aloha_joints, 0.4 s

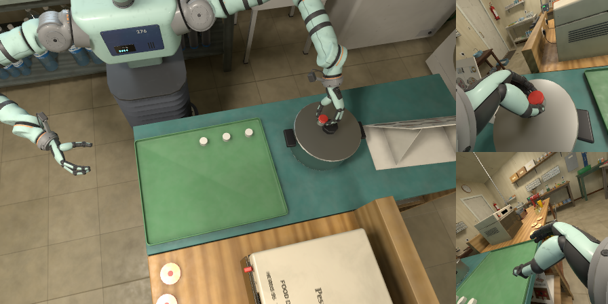R joints 24 86 -31 125 79 -3 81, 460 -196 186, 12 96 -27, 99 -12 -1, 66, tips 13 0 104, 18 78 106, 3 79 105. L joints 47 114 -57 89 127 -39 41, 476 575 201, 22 -35 -91, -83 -56 1, 26, tips 12 -20 104, 17 -59 105, 3 -57 105. Torso joints 252. Base. Camera 896 135 1085, -38 11 -92, 20 98 3
[0.826, 1.984, -0.997, 1.561, 2.224, -0.678, 0.707, 0.32, 0.012, -0.020, 0.104, 0.017, -0.059, 0.105, 0.003, -0.057, 0.105, 0.413, 1.498, -0.548, 2.187, 1.380, -0.046, 1.415, 0.82, 0.013, 0.000, 0.104, 0.018, 0.078, 0.106, 0.003, 0.079, 0.105, 0.252, 0.000, 0.000, 0.000]

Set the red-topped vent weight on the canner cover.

[0.821, 1.933, -0.980, 1.425, 2.171, -0.723, 0.787, 0.13, 0.013, -0.030, 0.102, 0.017, -0.052, 0.103, 0.003, -0.054, 0.104, 0.413, 1.500, -0.549, 2.187, 1.380, -0.044, 1.414, 0.82, 0.013, -0.001, 0.104, 0.017, 0.079, 0.105, 0.003, 0.079, 0.105, 0.252, 0.000, 0.000, 0.000]
